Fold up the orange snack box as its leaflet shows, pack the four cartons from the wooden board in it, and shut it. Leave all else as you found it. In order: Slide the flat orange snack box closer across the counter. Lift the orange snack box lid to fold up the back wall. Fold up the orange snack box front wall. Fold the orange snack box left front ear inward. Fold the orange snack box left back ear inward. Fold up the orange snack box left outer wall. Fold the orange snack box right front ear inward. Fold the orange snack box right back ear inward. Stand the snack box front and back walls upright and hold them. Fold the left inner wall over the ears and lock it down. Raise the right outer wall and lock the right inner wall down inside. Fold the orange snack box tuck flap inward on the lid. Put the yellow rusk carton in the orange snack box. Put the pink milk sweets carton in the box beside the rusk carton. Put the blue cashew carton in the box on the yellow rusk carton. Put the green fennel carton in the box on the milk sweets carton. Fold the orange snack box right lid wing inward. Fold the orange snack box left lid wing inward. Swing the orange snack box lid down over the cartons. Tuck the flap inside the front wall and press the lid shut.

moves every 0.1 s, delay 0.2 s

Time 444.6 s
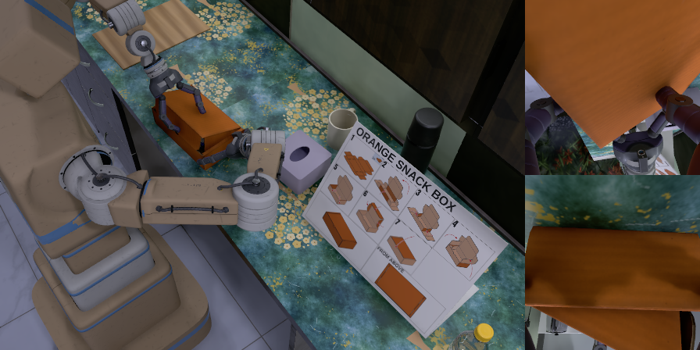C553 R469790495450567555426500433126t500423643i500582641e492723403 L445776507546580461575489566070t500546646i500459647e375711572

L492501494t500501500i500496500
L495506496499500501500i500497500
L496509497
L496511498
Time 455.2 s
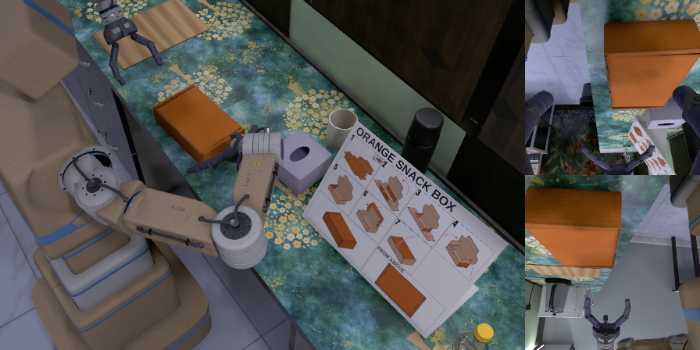C553 R471763470450567555426500433126t500399626i500603629e486712377 L411760538539580455576500565105t500561646i500439647e332707586

hold
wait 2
L500499500
hold
hold
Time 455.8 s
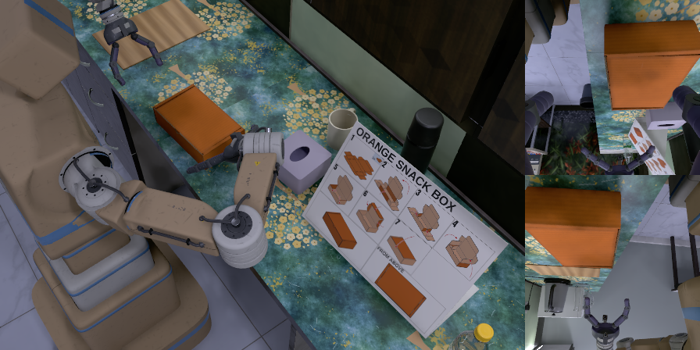C553 R471763470450567555426500433126t500399626i500602629e486712377 L412760538538581455576500565105t500561646i500439647e332707586

hold
hold
hold
hold
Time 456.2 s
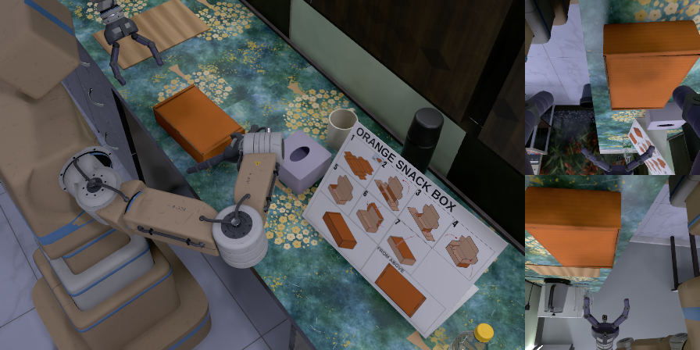C553 R471763470450567555426500433126t500399626i500602629e486712377 L412760538538581455576500565105t500561646i500439647e332707586

hold
hold
hold
hold
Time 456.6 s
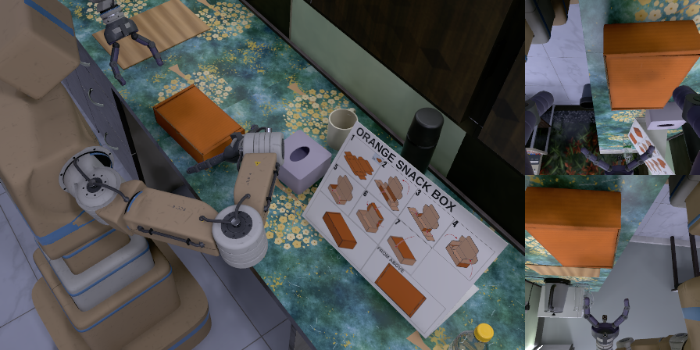C553 R471763470450567555426500433126t500399626i500602629e486712377 L412760538538581455576500565105t500561646i500439647e332707586

done
